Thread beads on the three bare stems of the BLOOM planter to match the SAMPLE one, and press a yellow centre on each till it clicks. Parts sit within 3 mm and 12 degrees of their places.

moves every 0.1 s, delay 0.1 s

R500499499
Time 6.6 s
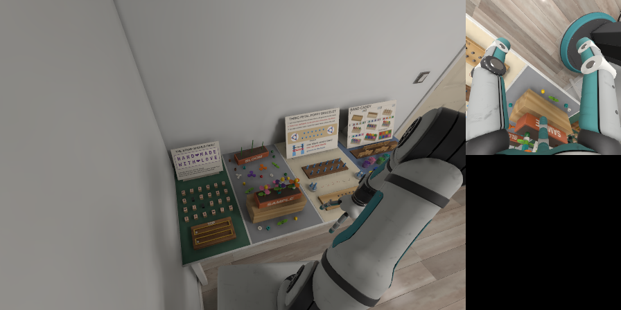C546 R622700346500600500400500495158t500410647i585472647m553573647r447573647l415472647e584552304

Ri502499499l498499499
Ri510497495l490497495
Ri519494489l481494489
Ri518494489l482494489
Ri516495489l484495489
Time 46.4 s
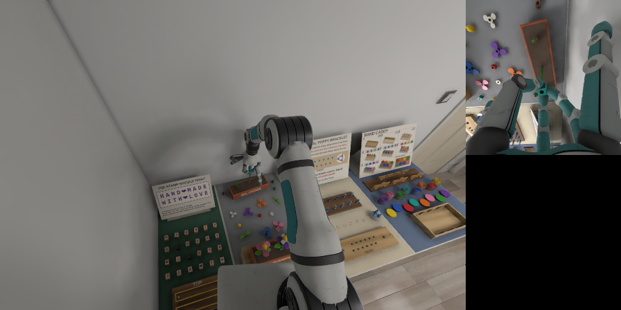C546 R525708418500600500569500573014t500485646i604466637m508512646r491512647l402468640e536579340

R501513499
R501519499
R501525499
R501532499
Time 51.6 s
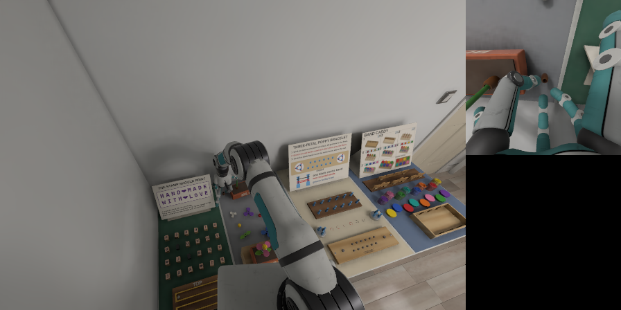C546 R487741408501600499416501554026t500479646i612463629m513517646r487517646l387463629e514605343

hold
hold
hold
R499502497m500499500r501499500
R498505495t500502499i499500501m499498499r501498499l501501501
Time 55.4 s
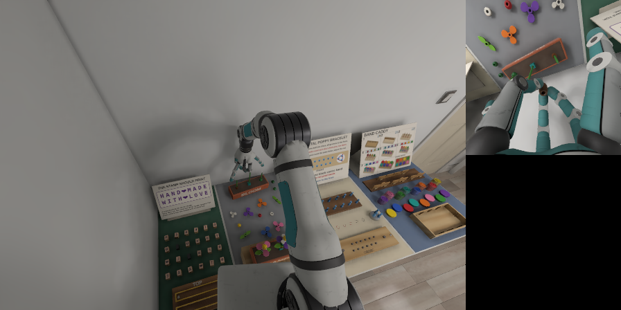C546 R519700416500600500451500587011t500486646i598468640m508511646r492511646l402468641e533574337

R515509503500506500500
hold
R502500499
hold
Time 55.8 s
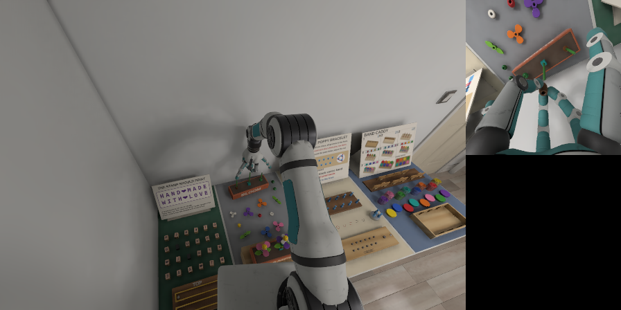C546 R526703418500600500461500592011t500486646i598468640m508511646r492511646l402468641e537576339

hold
hold
R499500497i499500501m498498499
R497502495
R498504495
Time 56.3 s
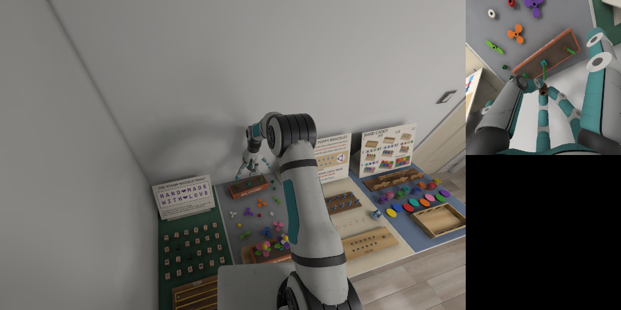C546 R526703417500600500461500592011t500486646i598468640m508511646r492511646l402468641e536576338

R500506497
R501508499
R501509499
R501511499
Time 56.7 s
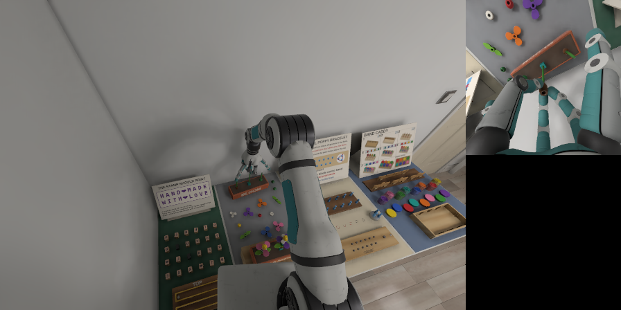C546 R525707417500600500461500592011t500486646i597469641m508511647r492511646l402468641e536578340

R501513498
R501519498
R501525498
R501532499
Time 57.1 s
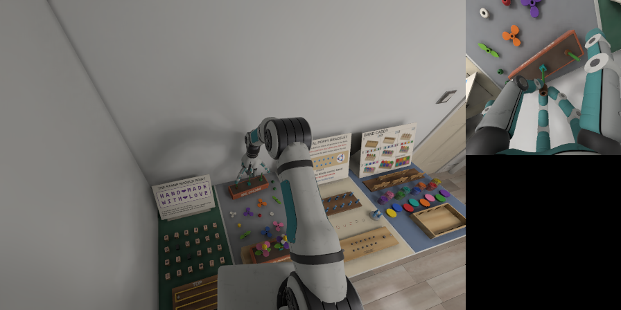C546 R525714417500600500461500592011t500487646i597469641m508512647r492512647l402468641e536584342

R501536498
R501529499
R501519499
R501509498
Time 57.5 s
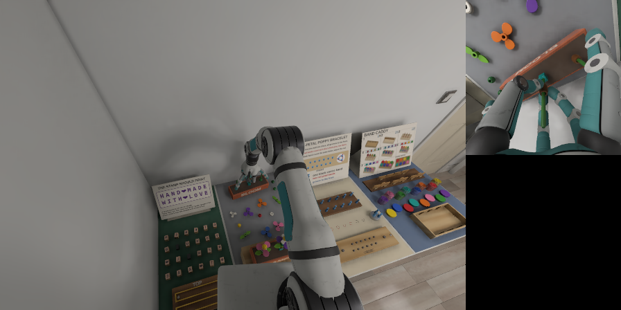C547 R525727417500600500461500592011t500487646i597469641m508512647r492512647l402468641e535591345

hold
hold
R501500499t500503499
R501501499t500501500m499499500r501499500
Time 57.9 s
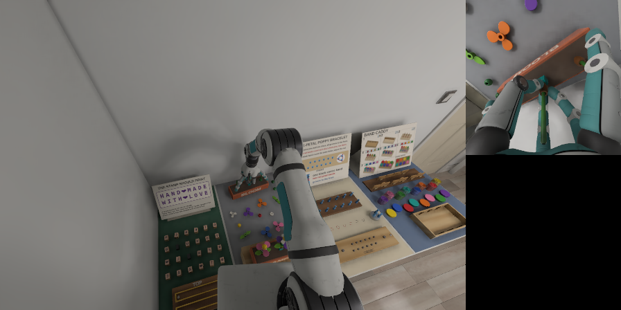C546 R525729417500600500461500592011t500487646i597469641m508512647r492512647l402468641e535593346

R501500499t500499500m500501500r500501500
R501498499r500501500
Rt500499499m501501499r499501499
Rt500499500
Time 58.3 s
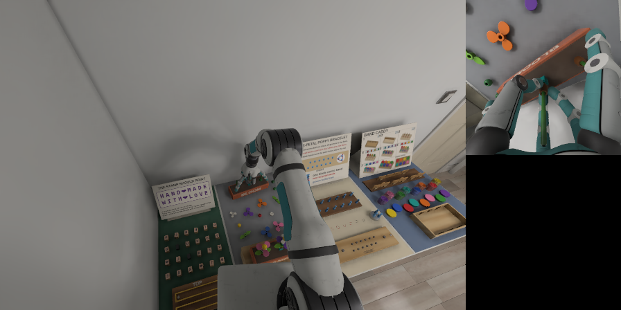C546 R525730417500600500461500592014t500486646i597469641m509513647r491513647l402468641e535593346

Rt500497500m502503500r498502500
Rt500493500i505498497m504505500r496505500l495498497
Rt500493500i510497493m504505500l490497493
Ri511496491l490497492
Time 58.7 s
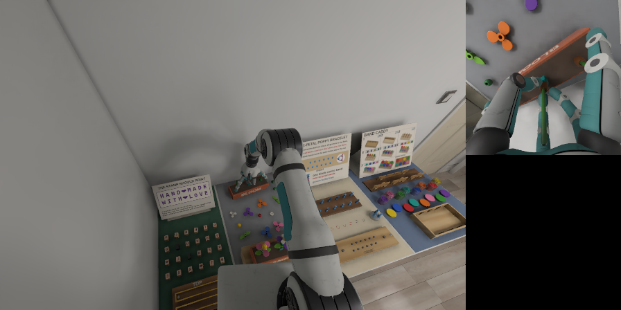C546 R525730417500600500461500592025t500480646i602467638m512517646r488517646l397466638e535593346

R501497499i510497492l492498494
R501488499t500499500i507498494l494498494
R501476499l495499496
R501462499i502499498l497499497
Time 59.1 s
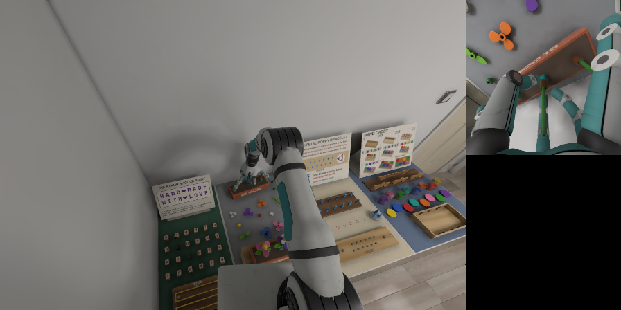C547 R525726416500600500461500592029t500478646i611464631m513518646r487518646l390464631e535592345

R501453499499499500500
R501449498
R504451495500499500500l497499497
R512464484500499500500l496499496
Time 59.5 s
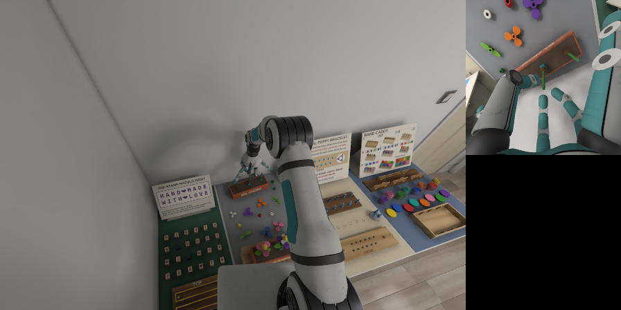C546 R526703416500600500460500592029t500477646i612463629m513518646r487518646l390465632e537575338

R521481472500499500500
R526503466499499500500l497499497
R526519465499498500500l498499498
R525529466
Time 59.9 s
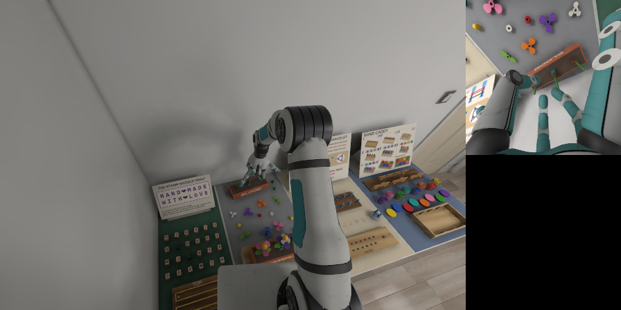C546 R536703403500600500458500591029t500477646i612463629m513518646r487518646l389464631e541566333

R523532468500499500500l497499497
R522534469l498499498
R522535470500499499500
R521537471500498499500
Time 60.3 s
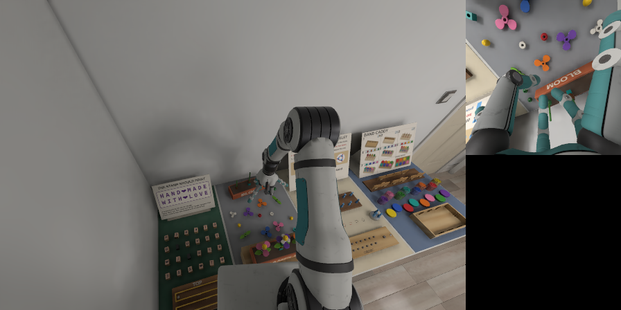C546 R546719389500600500457500590029t500477646i612463629m513518646r487518646l388463630e546569335

R520538472
R519538473500499500500
R518537476
R513532482500499500500
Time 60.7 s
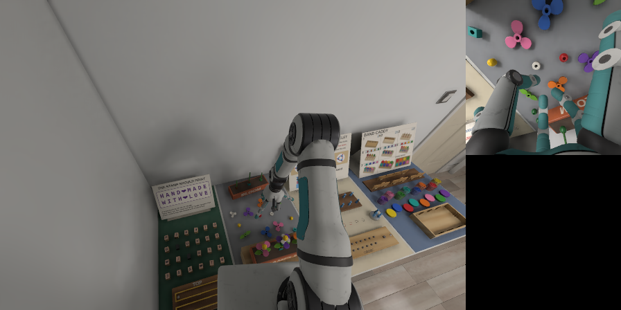C546 R554736378500600499455500589029t500477646i612463629m513518646r487518646l387463629e551578340

R508524489
R503512495
R501503498
hold
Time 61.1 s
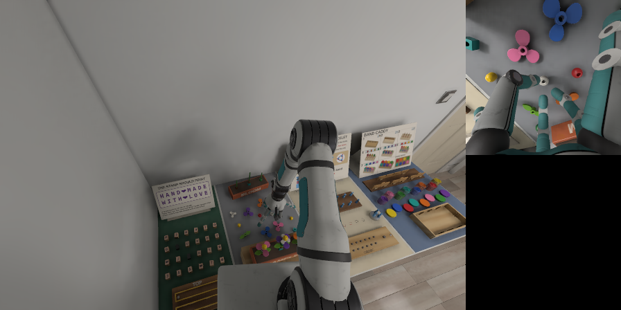C546 R556743375500600499454501589029t500477646i612463629m513518646r487518646l387463629e553583343

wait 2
R500502500
R500505500
R500510499
R501513499
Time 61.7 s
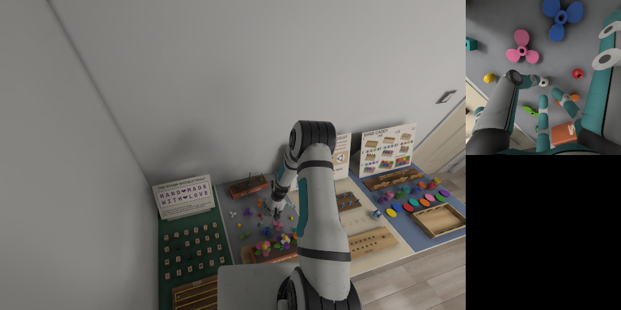C546 R556745375500600499454501589029t500477646i612463629m513518646r487518646l387463629e553586344

R501512499
R500507499
R500503499
R501500499501500500500
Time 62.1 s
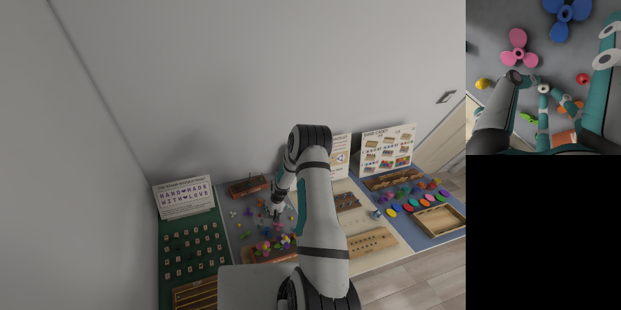C546 R556749375500600499454501589029t500477646i612463629m513518646r487518646l387463629e553589345

R501500499
hold
hold
Rt500503500m498498500r502498500
Rt500506500m496495500r504495500
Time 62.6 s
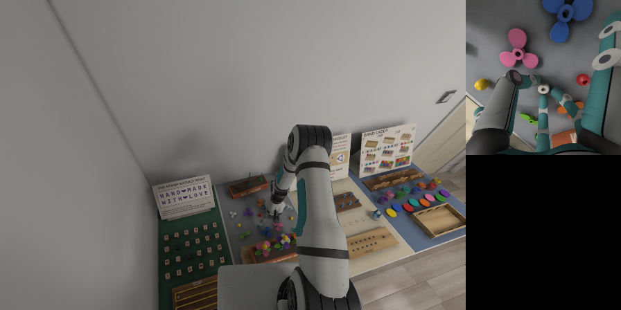C546 R556749375500600500454500589028t500478646i612463629m514518646r487518646l387463629e553589345

Rt500509500m494492500r503497500
Rt500504500m497496500r503496500
Rt500504500m496495499r503496500
Rt500500499m498498499r502498500
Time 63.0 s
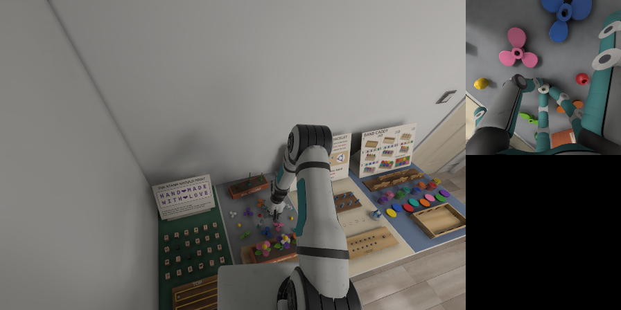C546 R556749375500600500454500589018t500484647i612463629m511515647r490514647l387463629e553589345

Rt500504498i498501502m497496497r501498498l501501501
Ri494502505m496496497r501498497l504501504
Rt500505498l506502505
Ri494502505l505502504
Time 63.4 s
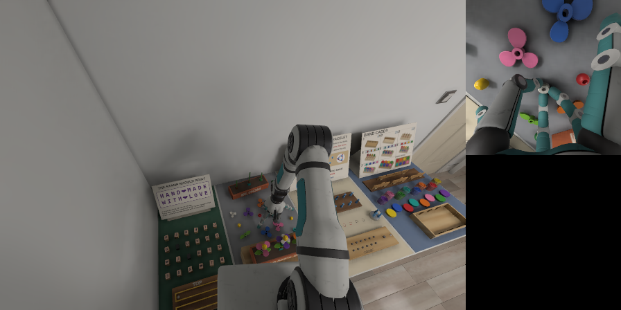C546 R556749375500600500454500589016t500485646i609464632m510514647r490514646l390464632e553589345

R501494500i494502505r502498499l504501503
R500483501i494502505l506502504
R498473509i494502504m498496498l506502504
R496466520t500503499i497501502m498496499l505502504
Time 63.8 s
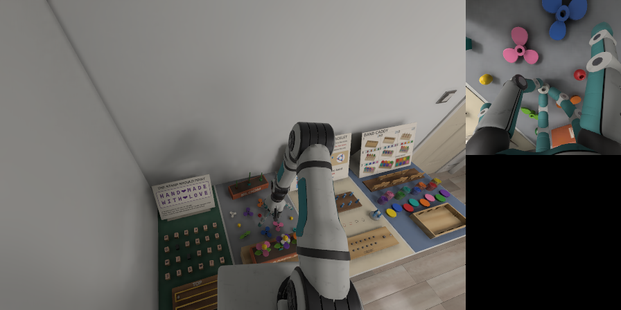C546 R555744376500600500454500589016t500486646i602467638m510514647r490514646l397466637e553586344

R494464531500501500500l503501502
R492467537i499500500
R492470540500501500500t500501499m498498499r501499500
R492472540t500498502i513496490m500501501r499501502l486496489
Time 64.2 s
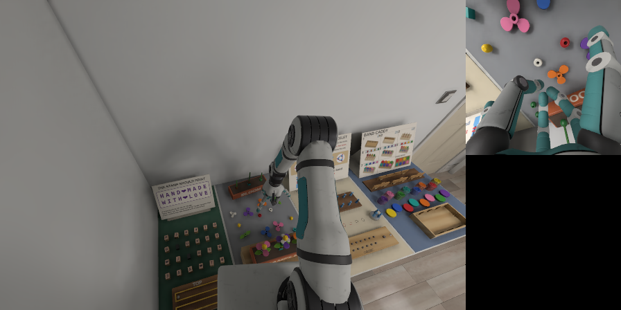C546 R552728393500600500456500590009t500489645i599468640m508510645r492512645l401468640e550578340

R495483525t500498502m500500501r501499502
R499494507500501501500t500501500i510497492m499500500r500499500l490497492
Rt500499500i504499497m500500501r501499500l496498496
R501500499500500500500t500499500r501499500
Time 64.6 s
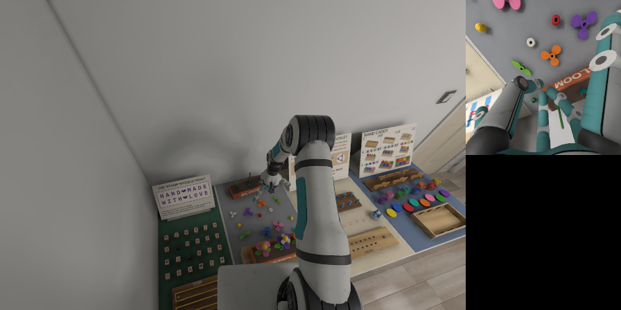C546 R550724399500600500456500590010t500488646i612464630m508510646r492511646l388464630e549578340

Rt500499500
hold
Rt500499501m500501500r499500500
R502502494500499500500t500496501i502499498m502503500r497503500
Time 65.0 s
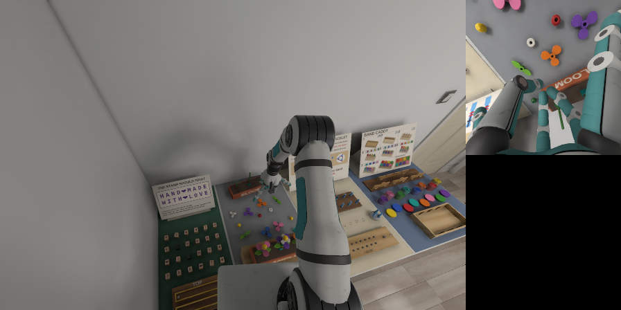C546 R550724399500600500456500590011t500487646i611464631m508511647r492511647l387463629e549578340

R504507487500498500500t500492501m504506500r495506500
R506514479501497500500t500492500m505507500r495507500
R508521471501495500500i500500499
R508525468500494500500
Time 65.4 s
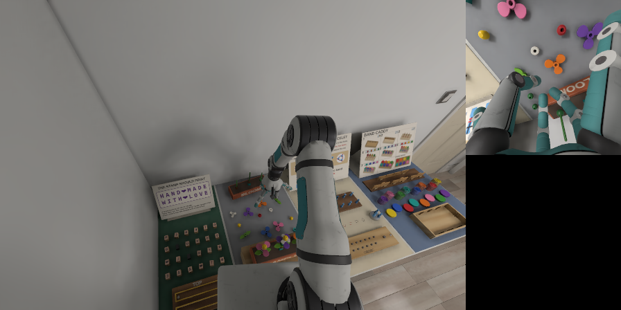C546 R553730391500600500452500587026t500478647i613463629m512517647r487517647l387463629e550579341

R508527470500495500500
R506525478500496500500
R504520487500497500500i500500501
R502512495500498500500
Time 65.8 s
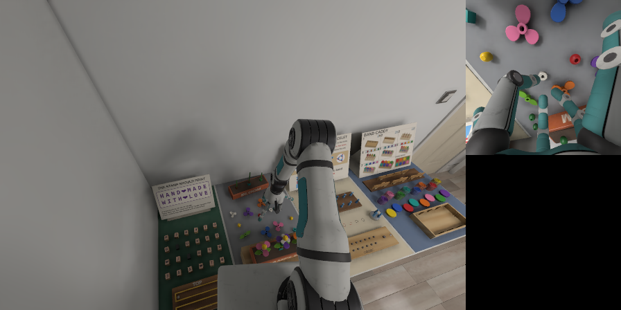C546 R555740382500600500446500584029t500477647i612463629m513518647r487518647l387463629e552583343

R501504498i500500501
hold
hold
Ri501500499
hold
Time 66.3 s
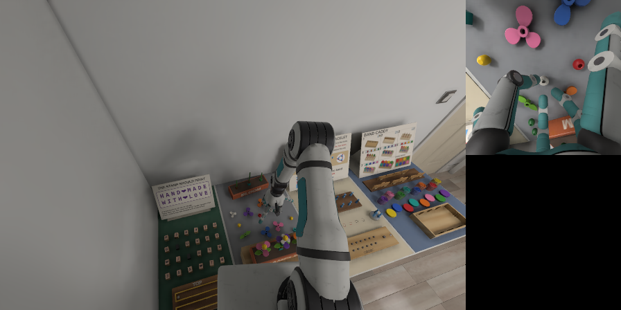C546 R555743381500600500445500584029t500477647i611464631m513518647r486518647l387463629e552585344

hold
R500502500i502499498
R499506500
R500510500
R500512499
R501511499
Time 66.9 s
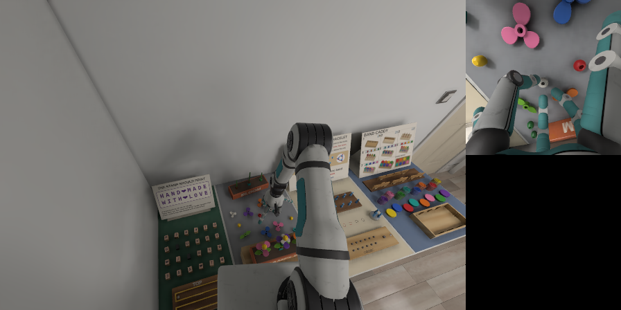C546 R555746382500600500445500584029t500477647i613463629m513518647r486518647l387463629e552589345

R501508500
R501504499
R500501498
hold
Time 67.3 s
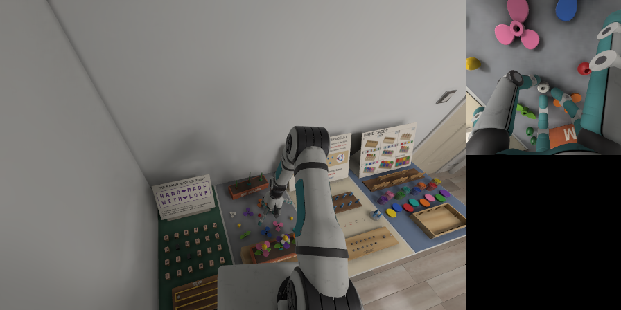C546 R555749382500600500445500584029t500478647i613463629m513518647r487518647l387463629e552591346

Rt500499500m501500500
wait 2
Rt500504500m498497500r502497500
Rt500505500m497496500r503496500
hold
Rt500506500m497495500r504496500
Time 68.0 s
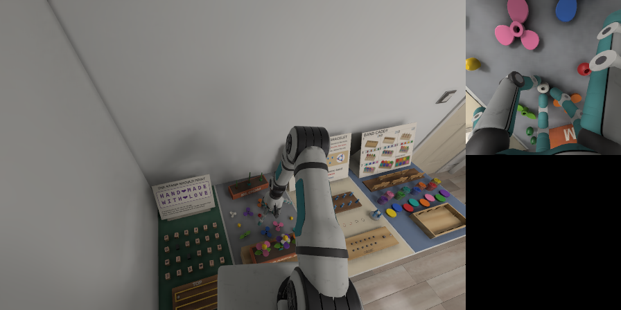C546 R555749382500600500445500584022t500481647i613463629m512516647r489515647l387463629e552591346

Rt500505500m497495500r503496500
Rt500504500m496495500r503496500
Rt500502498i499500501m498497498r501498498l501500501
Rt500504497i497501503m497496497r502497497l504501504
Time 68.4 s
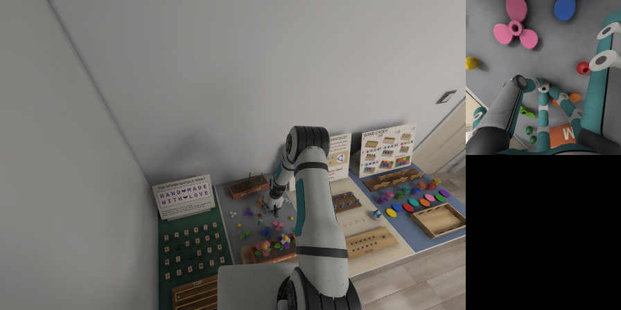C546 R555749382500600501445499584017t500484647i613463629m511514648r491513648l387463629e553591346

Ri495502505l505502505
Rt500506498i494502505m496495498r503496498l506502505
R501495498i495502504l506502505
R501486499t500505498i496501503l506502505
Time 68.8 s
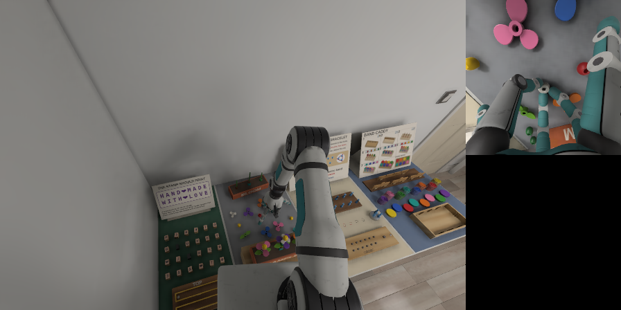C546 R555748381500600500445500584016t500485647i606465635m510514647r491513647l394465635e552590346

R499475506i495502504m496495497r504496498l506502505
R496466517500501500500i494502504
R494464526499502500500l501501501
R493466532500503500500
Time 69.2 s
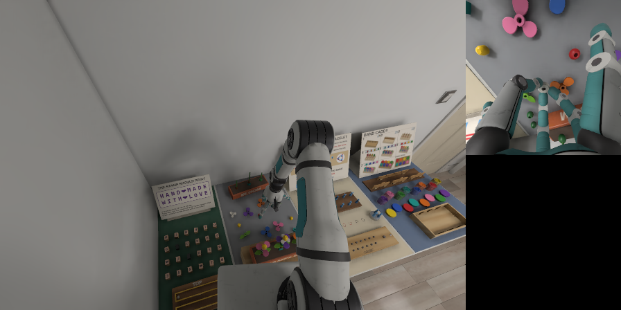C546 R553735389500600500447500585015t500485647i600467639m510513647r491512647l399467639e551582342

R493469535i497501502l498499498
R492470537500502500500
R491472537500502501500l500500499
R492474538500502501500l502501502
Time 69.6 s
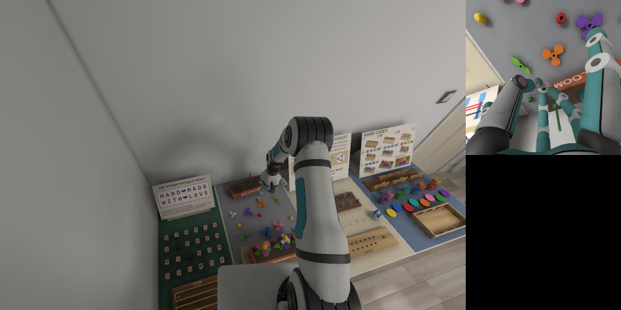C546 R549722405500600500449500586015t500485647i598468641m510513647r491512647l398467638e548580341

R492476539500502500500l504502503
R491478540500503500500
R492484534l500500499
R495494524500501500500l500500499
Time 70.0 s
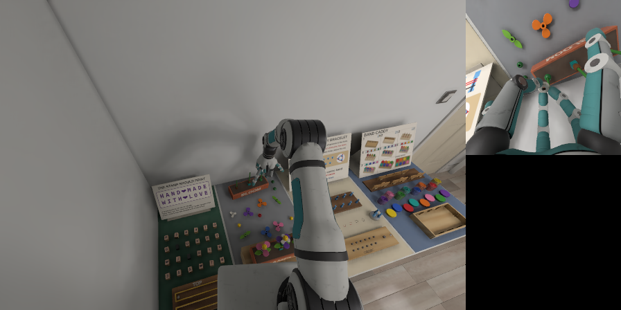C546 R545713422500600499453500588015t500485647i597468641m510513647r491512647l401468640e546585344

R498500513l501500500
R500501504501501500500
hold
hold
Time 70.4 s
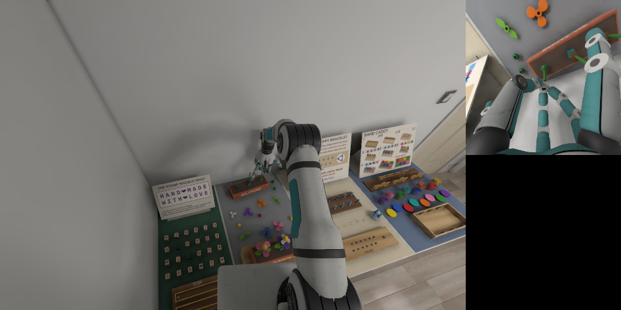C546 R545714425500600500454500589015t500485647i597468641m510513647r491512647l402468640e546588345

hold
hold
R499503498
R498506497
R499508497
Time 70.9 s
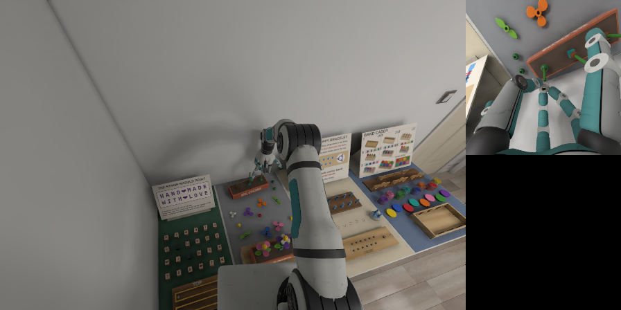C546 R544714425500600500454500589015t500485647i597468641m510513647r491512647l402468640e545588345

R500509498
R501511499
R501513499
R501519499
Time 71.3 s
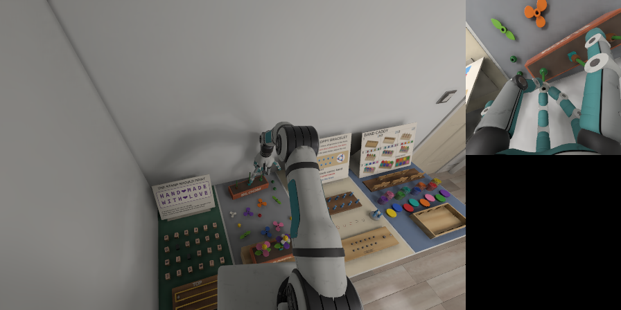C546 R544720425500600500453500589015t500485647i597468641m510513647r491512647l402468640e545592346

R501523499
R500520499
R500513499
R501509499
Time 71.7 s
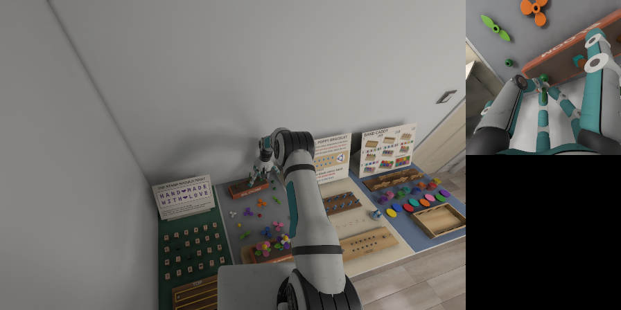C547 R544728425500600500454500589015t500485647i597468641m510513647r491512647l402468640e545598348

R501508499
R501505499
hold
hold
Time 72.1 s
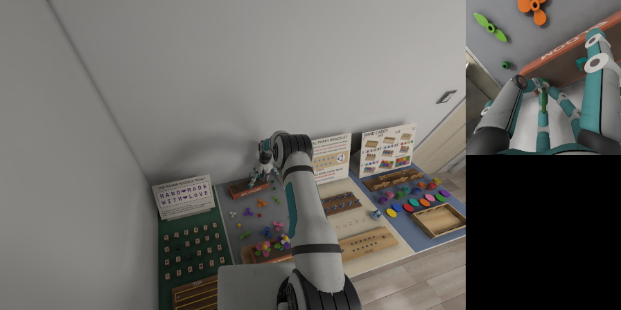C546 R544732425500600500453500589015t500485647i597468641m510513647r491512647l402468640e545601349

Rt500504498m498497498r502497498
R500500499t500501499m499499499r501499499
Rt500499500m500501500r500501500
R501499499r500501500
R501498499t500499500m500501500r499501500
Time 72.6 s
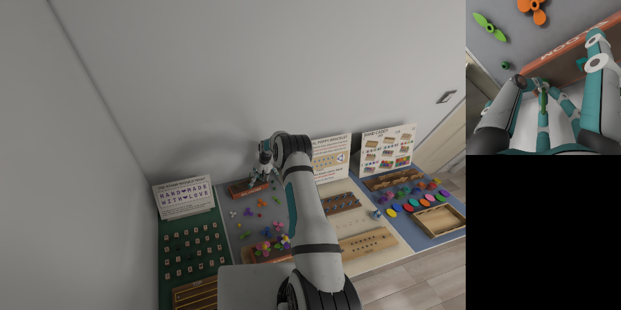C546 R544732425500600500453500589018t500483647i597468641m511514648r490513647l402468640e545601349

Rt500499500m501501500r499501500
Rt500497500m502502500r498502500
Rt500496500i505498497m502503500r498504500l495498497
Ri510497493l491497494
